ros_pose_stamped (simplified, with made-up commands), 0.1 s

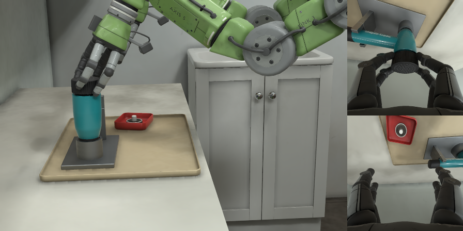R 579 -231 205, 44 -1 -90, 3 100 0, 126, tips 18 -75 147, 18 74 146, -18 74 147, -18 -74 146. L 625 16 173, 48 11 -87, -22 98 0, 42, tips 19 29 146, 18 -29 146, -18 -30 146, -18 30 146. Base. Camera 492 1083 384, -4 -96 -26, -100 5 -2
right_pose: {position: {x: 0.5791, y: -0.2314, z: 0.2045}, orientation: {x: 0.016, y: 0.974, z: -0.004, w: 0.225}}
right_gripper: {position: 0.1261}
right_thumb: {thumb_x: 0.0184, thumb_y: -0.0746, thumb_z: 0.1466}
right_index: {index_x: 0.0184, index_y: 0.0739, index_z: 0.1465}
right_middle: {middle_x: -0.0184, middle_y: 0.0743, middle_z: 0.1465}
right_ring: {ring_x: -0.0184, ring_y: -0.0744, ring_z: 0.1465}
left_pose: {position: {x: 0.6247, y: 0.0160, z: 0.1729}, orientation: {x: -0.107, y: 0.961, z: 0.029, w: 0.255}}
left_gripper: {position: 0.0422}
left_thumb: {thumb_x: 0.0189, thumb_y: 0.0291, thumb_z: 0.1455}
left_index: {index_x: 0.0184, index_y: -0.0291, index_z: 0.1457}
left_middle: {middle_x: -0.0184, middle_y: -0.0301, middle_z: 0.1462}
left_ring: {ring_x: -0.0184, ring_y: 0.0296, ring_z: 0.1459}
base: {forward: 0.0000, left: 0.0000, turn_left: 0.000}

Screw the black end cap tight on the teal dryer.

right_pose: {position: {x: 0.5795, y: -0.2315, z: 0.2044}, orientation: {x: 0.016, y: 0.974, z: -0.005, w: 0.225}}
right_thumb: {thumb_x: 0.0184, thumb_y: -0.0737, thumb_z: 0.1464}
right_index: {index_x: 0.0184, index_y: 0.0738, index_z: 0.1465}
right_middle: {middle_x: -0.0184, middle_y: 0.0742, middle_z: 0.1470}
right_ring: {ring_x: -0.0184, ring_y: -0.0735, ring_z: 0.1461}
left_pose: {position: {x: 0.6248, y: 0.0171, z: 0.1721}, orientation: {x: 0.078, y: 0.963, z: -0.020, w: 0.255}}
left_gripper: {position: 0.0276}
left_thumb: {thumb_x: 0.0184, thumb_y: 0.0032, thumb_z: 0.1362}
left_index: {index_x: 0.0184, index_y: 0.0083, index_z: 0.1301}
left_middle: {middle_x: -0.0184, middle_y: 0.0083, middle_z: 0.1296}
left_ring: {ring_x: -0.0184, ring_y: -0.0082, ring_z: 0.1296}
base: {forward: 0.0001, left: 0.0000, turn_left: 0.000}
